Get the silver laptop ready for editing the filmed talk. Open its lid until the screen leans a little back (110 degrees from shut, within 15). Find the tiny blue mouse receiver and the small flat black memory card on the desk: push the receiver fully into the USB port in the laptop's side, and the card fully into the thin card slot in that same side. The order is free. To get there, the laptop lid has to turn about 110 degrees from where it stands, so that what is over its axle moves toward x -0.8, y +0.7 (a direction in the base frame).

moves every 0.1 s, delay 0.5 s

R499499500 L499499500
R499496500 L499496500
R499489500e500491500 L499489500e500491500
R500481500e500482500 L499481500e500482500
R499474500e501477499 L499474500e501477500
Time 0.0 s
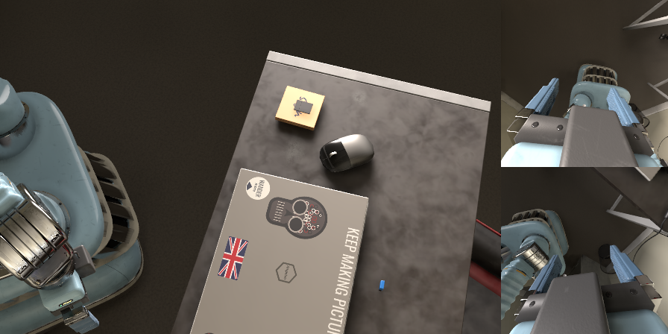C562 R428718313500600500544500410094e371684364 L416708496500600500544500410094e348689483

R499472500e501477498 L499471500e504478499
R499474500e501478499 L500474500e503478500
R499477500e500478500 L499477499e500478500
R499477500e500478500 L499478500e499478500
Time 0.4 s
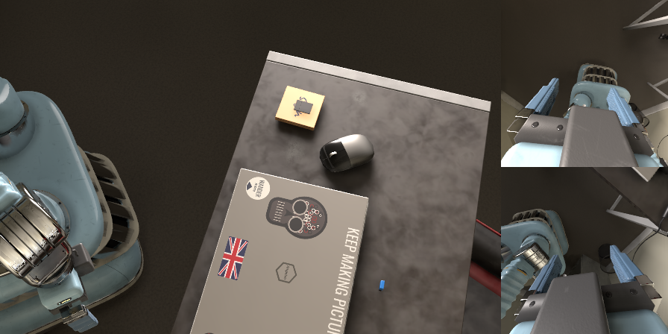C562 R428715314500600500544500410094e371683364 L416705496500600500544500410094e348688483

R499481499e499478501 L499481500e497478500
R499489499e499483502 L499488500e496483501
R499496500
hold
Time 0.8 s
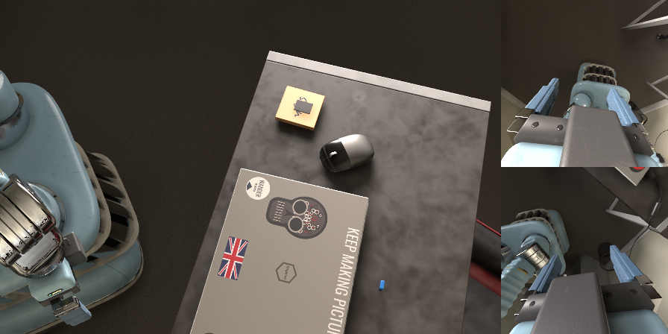C562 R428705314500600500544500410094e372674363 L416695496500600500544500410094e349679482

hold
hold
R510500504500502499500
R522502510500504498500
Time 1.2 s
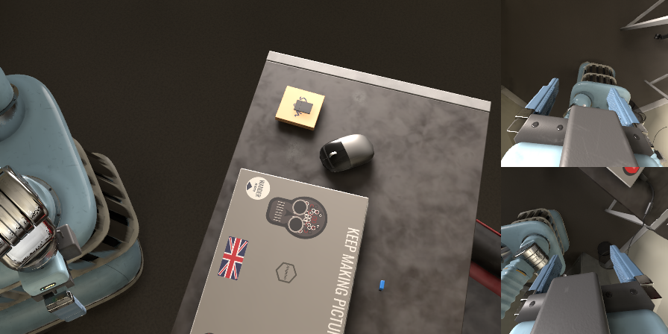C562 R428700313500600500543500410094e371665364 L416689496500600500544500410094e348670483

R532504514500506498500
R538504516500507498500
R544505519500508497500
R550506522500509496500e522501490
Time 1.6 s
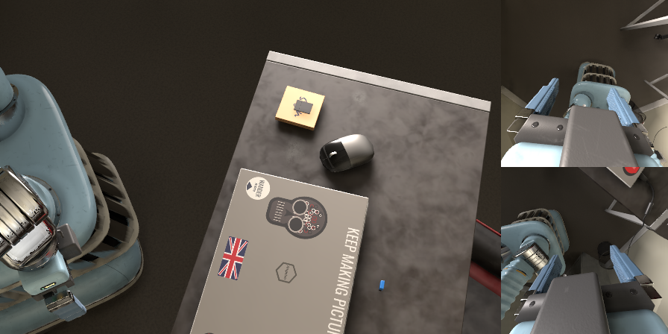C562 R429699314500600500543500410094e371665364 L416689496500600500544500410094e348670483

R553507523500509496500e525502488
R555507523501510496500
R554507523501510495500
R553507524500509495500
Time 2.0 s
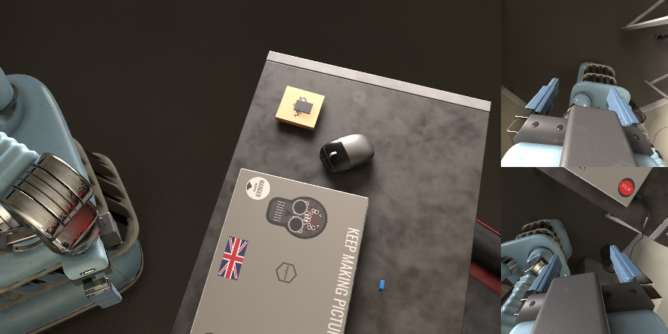C562 R443702319502600500535499406094e376665362 L416689496500600500544500410094e348670483

R552507526500509495500
R549507528501509496500
R545507533501510496500
R541508538501510496460
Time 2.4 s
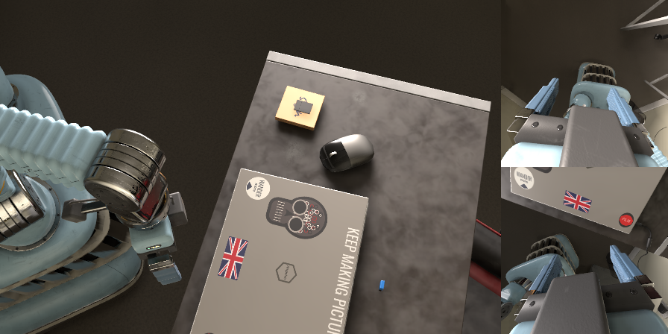C562 R464705329506600499522498403094e386666356 L416689496500600500544500410094e348670483

R536508544501509495460
R532509549502509495460
R528509552502509496460
R525510552502508497500
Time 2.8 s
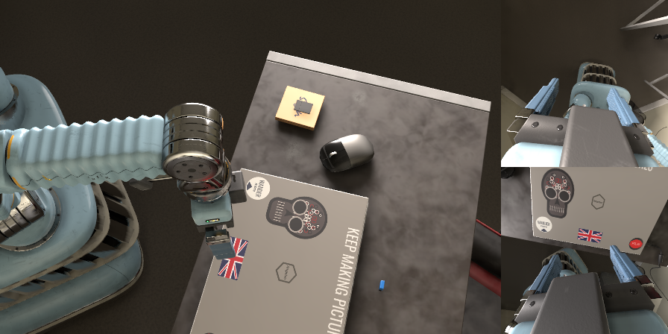C562 R485708339511599498509497400094e399671341 L416689496500600500544500410094e348670483

R522510553502508497500e536517518
R519509552501508498500 L499499500
R515509551501508499500
R512509550501508500500
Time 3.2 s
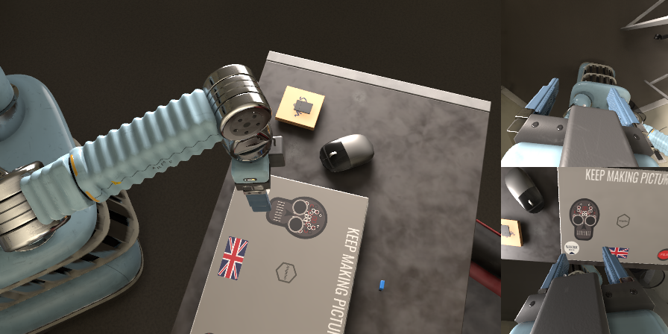C562 R499713357516599498495499400058e417680333 L416689496500600500544500410094e348670483

R509508548501507501500
R507508547500506502500
R504507543500506502500
R502507537500505502500
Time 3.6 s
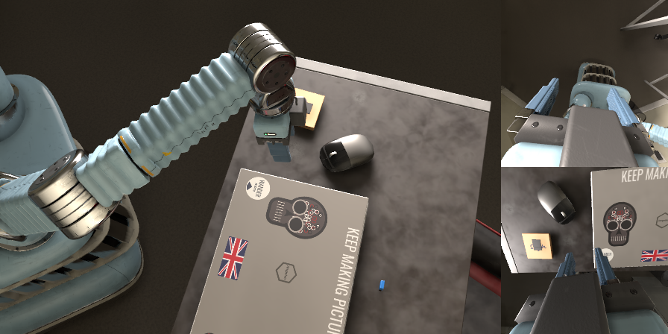C562 R508717378517598498484501401040e431687341 L416689495500600500544500410094e348670483

R502505531500505502500
R502504525500504502500
R501502516
hold
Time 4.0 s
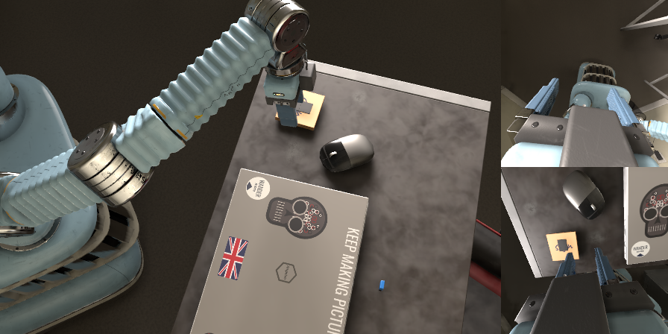C562 R512721398515599497474501403040e441693355 L416689496500600500544500410094e348670483

hold
hold
hold
hold
